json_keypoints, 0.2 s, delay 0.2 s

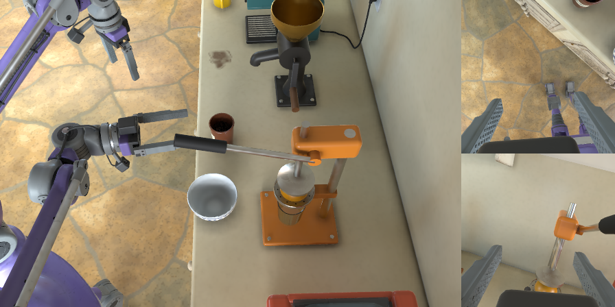R 442 -105 409, 81 -58 -4, -57 -81 15, 80. L 483 177 370, 0 0 -100, 0 -100 0, 80. Camera 143 -579 1148, 36 40 -84, 70 -72 -4
{"right": {"points": [344.7, -35.9, 413.0, 470.9, -65.1, 401.1, 413.9, -145.9, 416.5]}, "left": {"points": [483.2, 176.6, 489.8, 483.5, 126.6, 369.8, 483.5, 226.6, 369.8]}}

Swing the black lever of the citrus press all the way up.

{"right": {"points": [324.5, -67.0, 400.7, 445.8, -105.4, 427.5, 379.5, -180.0, 434.1]}, "left": {"points": [483.4, 176.5, 489.9, 483.4, 126.5, 369.9, 483.4, 226.5, 369.9]}}
